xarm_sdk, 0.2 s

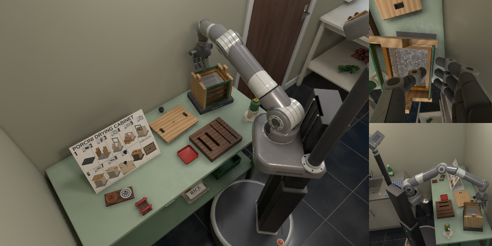R 446 -604 248, 0 -1 -100, 56 -83 0, 19, tips 0 -23 176, 30 20 178, 0 20 178, -30 20 178. Base. Camera 372 781 1357, 9 -63 -77, -99 -12 -1
arm.set_servo_cartesian([446.4, -604.1, 247.6, 179.8, 0.3, 34.1])
arm.set_gripper_position(108)
arm.move_thumb(0.0, -22.5, 175.8)
arm.move_index(30.3, 20.1, 178.1)
arm.move_middle(0.0, 20.1, 178.2)
arm.move_ring(-30.3, 19.8, 177.7)
base.move(0.0, 0.0, 0.0)

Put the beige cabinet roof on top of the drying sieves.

arm.set_servo_cartesian([451.2, -578.5, 273.5, 174.3, 0.7, 35.1])
arm.set_gripper_position(112)
arm.move_thumb(0.0, -23.1, 175.8)
arm.move_index(30.3, 20.4, 178.1)
arm.move_middle(0.0, 20.5, 178.2)
arm.move_ring(-30.3, 20.2, 177.7)
